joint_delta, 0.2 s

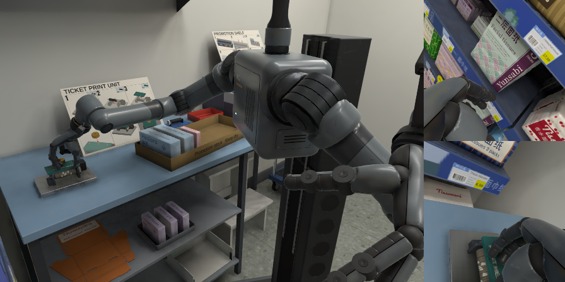R joints 39 44 -41 92 28 -73 56, 679 -224 79, 0 0 -100, 98 -20 0, 39, tips 17 20 124, 26 75 125, 6 76 125, -13 40 67. L joints -40 23 92 129 -94 86 -102, 226 537 348, 87 -28 -40, -11 -90 41, 96, tips 17 13 122, 29 -106 124, 6 -107 125, -18 -107 121. Torso joints 657. Camera 368 744 542, -18 -90 -39, -98 19 0

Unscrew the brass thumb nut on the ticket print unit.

R472532523517516508485498t500500500i500499500m500497499r500500500 L499498506510503502505500
